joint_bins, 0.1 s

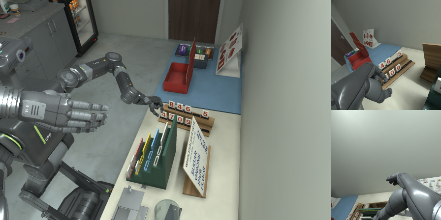R joints 112 38 -35 91 84 -101 87, 409 -153 730, 20 78 -60, 97 -23 3, 96, tips 15 -12 123, 21 106 124, 4 106 125, -13 107 122, -28 104 102. L joints 48 73 -61 129 27 -94 124, 423 375 192, 36 -6 -93, -42 -90 -11, 9, tips 15 -30 124, 15 -63 125, 6 -43 74, -10 -40 66, -22 -39 59. Torso joints 381. Base. Camera 710 -496 1106, -20 69 -70, 96 27 -1

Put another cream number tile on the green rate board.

128 128 128 128 128 128 128 255 128 128 128 128 128 128 128 128 128 128 128 128 128 128 128 124 131 129 122 128 128 137 22 128 128 128 128 128 128 128 128 128 128 128 128 128 128 128 128 128 128 128
